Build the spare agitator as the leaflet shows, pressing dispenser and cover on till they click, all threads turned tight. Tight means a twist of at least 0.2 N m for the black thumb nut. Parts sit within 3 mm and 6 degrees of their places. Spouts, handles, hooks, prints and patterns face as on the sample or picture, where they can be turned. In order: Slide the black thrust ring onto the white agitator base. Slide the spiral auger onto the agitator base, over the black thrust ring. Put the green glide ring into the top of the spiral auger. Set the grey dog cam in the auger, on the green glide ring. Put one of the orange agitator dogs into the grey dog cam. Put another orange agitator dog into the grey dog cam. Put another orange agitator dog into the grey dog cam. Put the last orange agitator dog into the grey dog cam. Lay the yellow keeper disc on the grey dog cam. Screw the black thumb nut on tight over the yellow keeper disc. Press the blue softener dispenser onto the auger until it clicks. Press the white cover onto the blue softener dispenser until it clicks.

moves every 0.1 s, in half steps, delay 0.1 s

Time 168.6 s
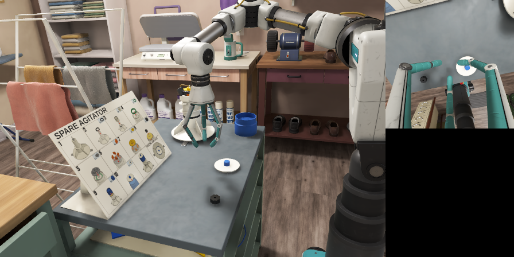C524 R503619472501600500584499554045t500471699i525515700m475515700e550520543

R519564367500426500500
R519562369498432502500e436542410
R518560373498440502500e442540408
R517554387498458502500e451538415
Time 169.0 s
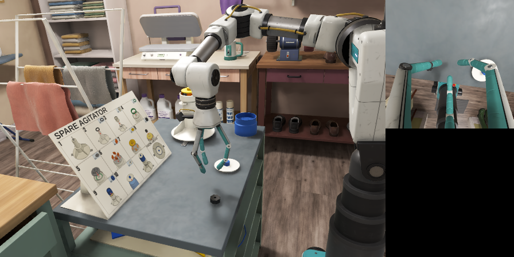C524 R506629451500600500557499582045t500471699i525515700m475515700e539526528

R516546405500472500500e463534429
R511534431e474524444
R507522452e484518465
R504510474
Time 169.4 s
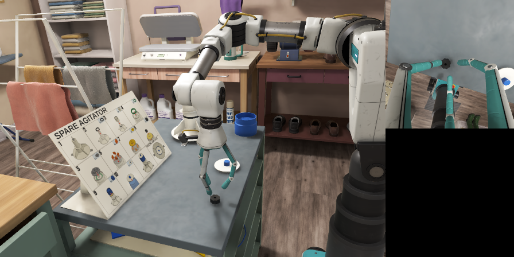C524 R508636438500600501547499588045t500471699i525515700m475515700e533531517

hold
R502500496
hold
hold
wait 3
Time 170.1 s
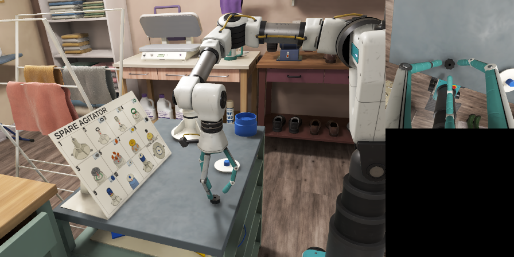C524 R508637437500600500547500588045t500471699i525515700m475515700e533531516

hold
R500508500
R500516500500498500500
R502530498
R502534498
R502532496
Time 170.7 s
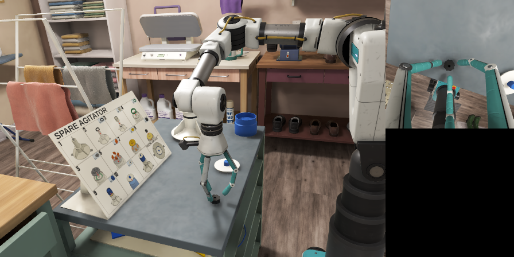C524 R508640437500600500546500589045t500471699i525515700m475515700e532533516

R500524498
hold
hold
hold
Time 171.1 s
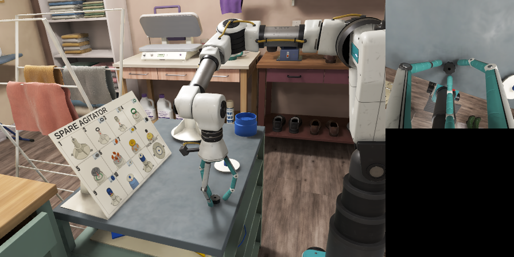C524 R508644437500600500546500589045t500471699i525515700m475515700e532536515

Rt500502500i497498500m503498500
Rt500505500i495497500m505497500
hold
Rt500504500i495497500m505497500
Rt500504500i495497500m505497500
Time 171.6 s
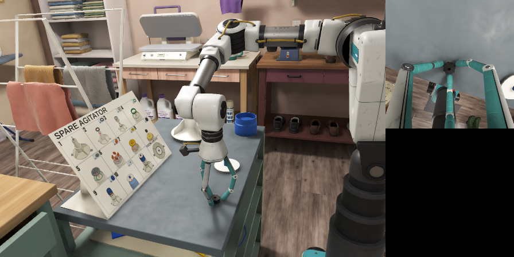C524 R508644437500600500546500589035t500476699i520512700m480512700e532536515

Rt500504500i495497500m505497500
Rt500505500i495497500m505497500
Rt500505498i493496497m507496497
Rt500511496i485491494m515491494
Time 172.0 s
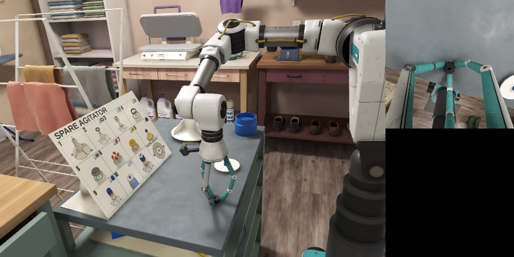C524 R508644437500600500546500589028t500479700i517510700m483510700e532536515

Rt500516494i478487490m522487490
Ri479488491m521488491
Rm520488492
hold
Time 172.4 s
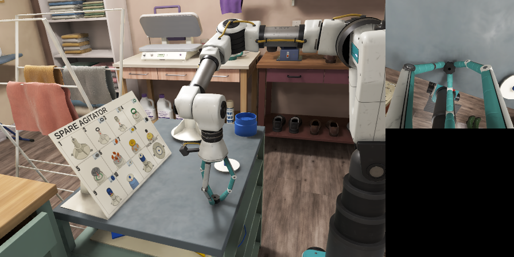C524 R508644437500600500546500589025t500480698i516509699m484510699e532536515

hold
R502490498
R502478498
R500460506
R497446518500498502500
R493434548500492502500
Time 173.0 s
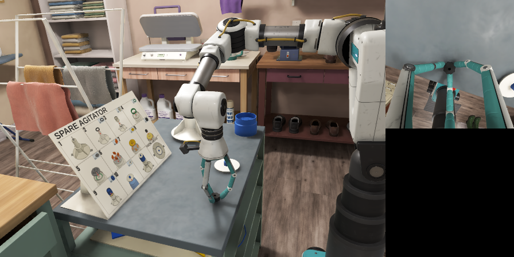C524 R508640438500600500546500589025t500480698i516509699m484510699e533533517

R491430576500484500500
R487430603500474500500
R486432619500464500500e559464602
R483434629500456500500e567464603
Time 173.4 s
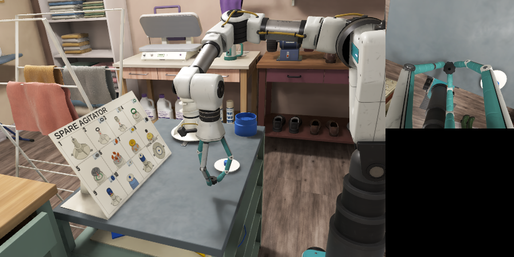C524 R506630450500600500538500593025t500480698i516509699m484510699e540527530

R483434631500452500500e574470601
R483434631502450500500
R483436631502450500500
R483434631502450500500
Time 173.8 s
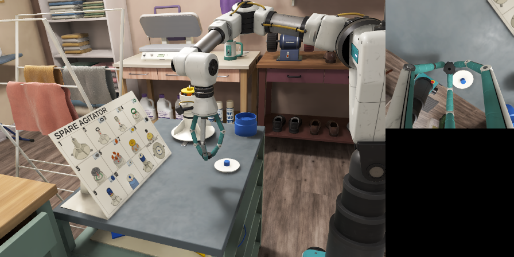C524 R503619472499600499512501599025t500480698i516509699m484510699e552522546

R483436631502450500500t500514496i479489492m520487492
R483434631502450500500
R483436631502450502500e572486557
R483436631502450500500
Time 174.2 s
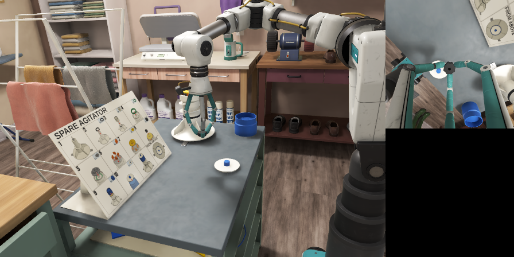C524 R500609493499600500484500599025t500480698i516509699m484509699e564520557

R483436631502450500500
R483436631502450500500
R483436631502450500500
R483434631502450502500
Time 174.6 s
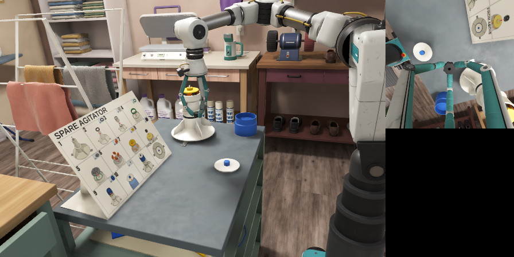C524 R497599515499600500458500591025t500480698i516509699m484509699e574519564

R483434631502450502500
R483436631502450502500
R483438629502452500500e523490510
R484446621502458500500
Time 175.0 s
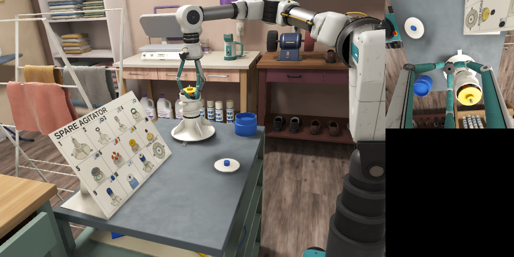C524 R495590534498600499438499578025t500480698i516509699m484509699e579519567

R487456609502468500500
R488472597502478500500
R488484585502486500500
R492496566
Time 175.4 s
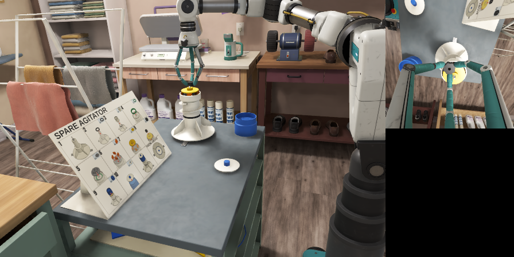C524 R492583555498600499422499563025t500480698i516509699m484509699e581518567

R495502544
R499502522
hold
R500498500502500502500
